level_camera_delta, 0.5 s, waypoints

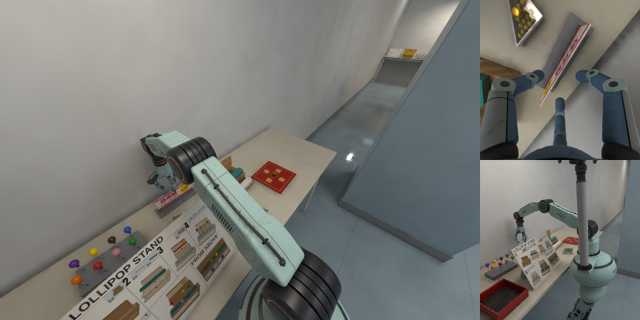R -358 624 559, 1 100 -2, -73 2 69, 57, tips 0 -37 147, 31 19 146, -32 19 147. Base. Camera 760, 0 63 77, 100 0 0

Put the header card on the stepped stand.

R502529503500499499477t500512500i491494500m510494500 B500500500
